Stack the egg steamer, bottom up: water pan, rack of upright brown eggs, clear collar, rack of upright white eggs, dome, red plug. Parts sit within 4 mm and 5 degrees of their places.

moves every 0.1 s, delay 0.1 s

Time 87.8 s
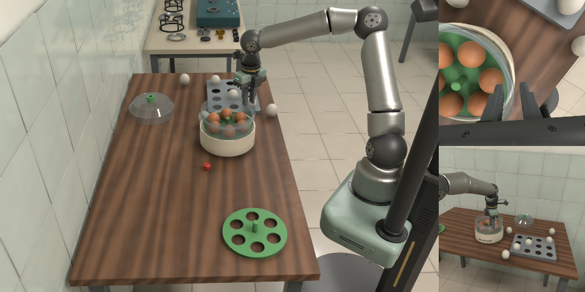C536 R526682569500600501580499561022e613603553

R500479486
R499479473
R498486458e502488478
R498495450e501489478
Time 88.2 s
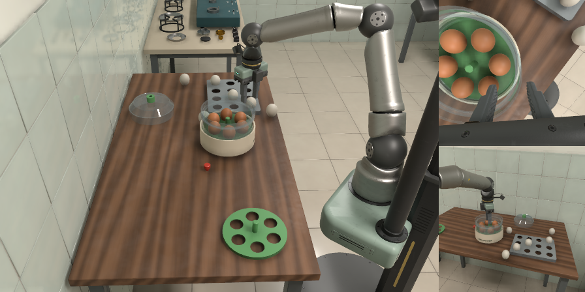C536 R526674560500600502580499560041e614599547

R498501447e499489477
R498504447e497490478
R498507447e496492480
R498508447
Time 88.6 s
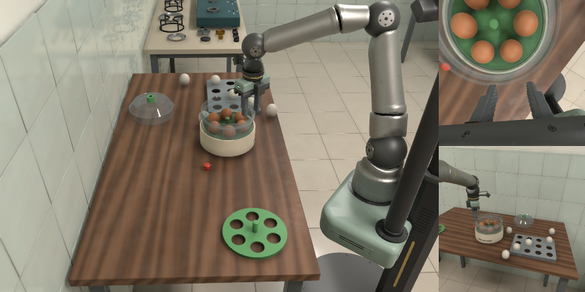C536 R526674537500600502580499560041e614594537

R498508447499500500500
R498509448
R498509448e490498488
R498508447e487500491
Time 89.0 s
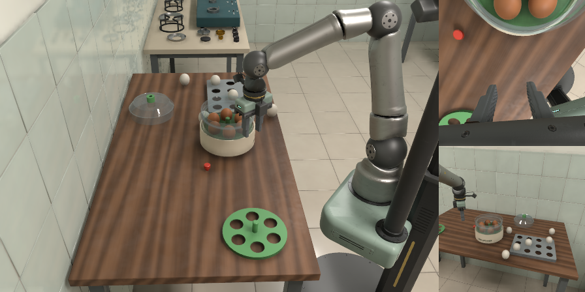C536 R525678513500600501580499560041e611592528

R498509447499500500500
R497509447
R498509447
R498509448
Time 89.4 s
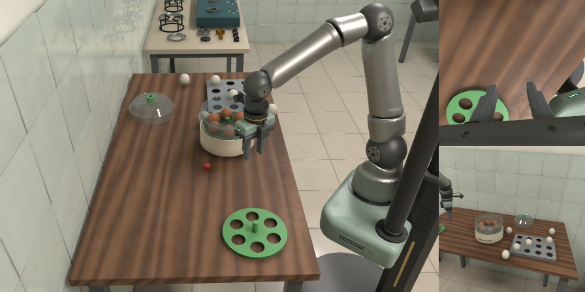C536 R525682489500600501580499560041e604592524

R498510448e473507494
R497511448e470509494
R498513449e469511490
R498516450499500500500
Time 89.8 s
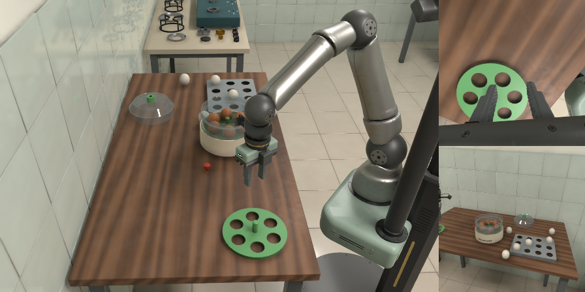C536 R525686469500600501580499560041e592595520

R498521454
R499524461
R499521475
R500516489
